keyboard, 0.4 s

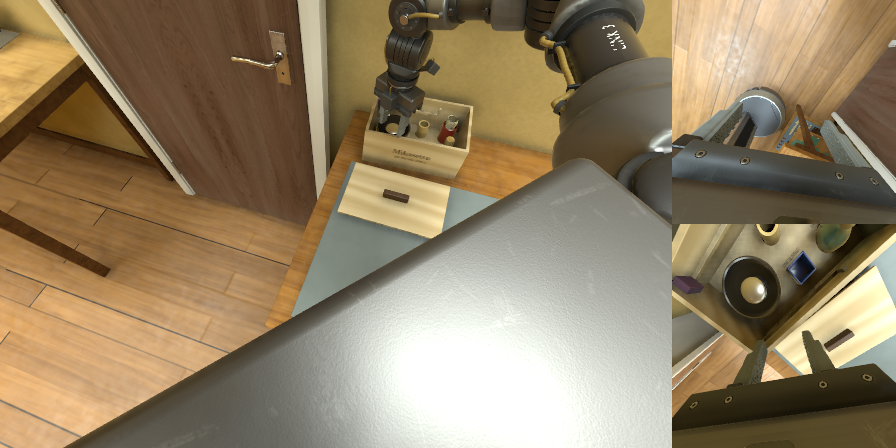R 145 584 601, 0 100 1, 68 1 -73, 50. L -502 421 64, 0 100 0, 5 0 100, 110. Base. Head -30 62. Camera 739, 0 88 47, 100 0 0

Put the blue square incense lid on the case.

R> a29 f7 s92 q14
